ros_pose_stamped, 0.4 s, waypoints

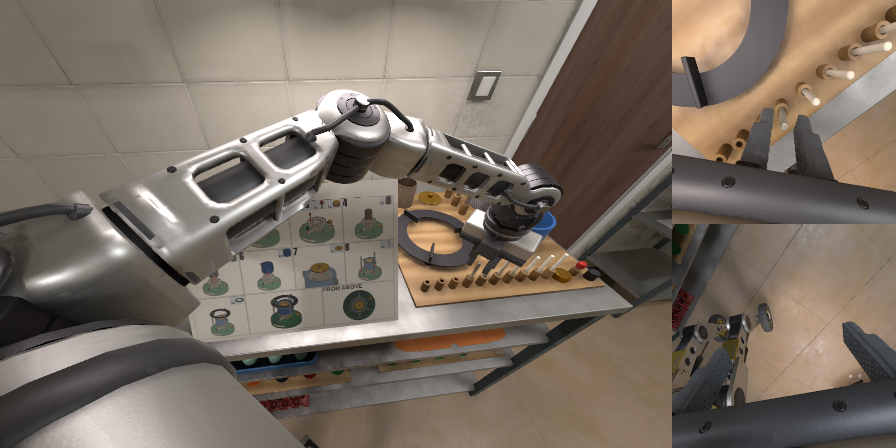R 250 -379 213, 0 0 -100, 0 -100 0, 110. L 544 -48 91, 17 -4 -98, -22 -98 0, 22. Base. Head 33 41. Camera 111 46 480, 63 41 -66, 54 -84 0
right_pose: {position: {x: 0.2504, y: -0.3794, z: 0.2134}, orientation: {x: -1.000, y: 0.000, z: 0.000, w: 0.000}}
right_gripper: {position: 0.1100}
left_pose: {position: {x: 0.5441, y: -0.0478, z: 0.0914}, orientation: {x: 0.990, y: -0.108, z: 0.086, w: 0.012}}
left_gripper: {position: 0.0220}
base: {forward: 0.0000, left: 0.0000, turn_left: 0.000}
head: {pan: 0.576, tilt: 0.717}

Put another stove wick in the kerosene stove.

right_pose: {position: {x: 0.2507, y: -0.3790, z: 0.2135}, orientation: {x: -1.000, y: 0.000, z: 0.000, w: 0.000}}
left_pose: {position: {x: 0.5443, y: -0.0477, z: 0.0920}, orientation: {x: 0.991, y: -0.107, z: 0.084, w: 0.009}}
left_gripper: {position: 0.0069}
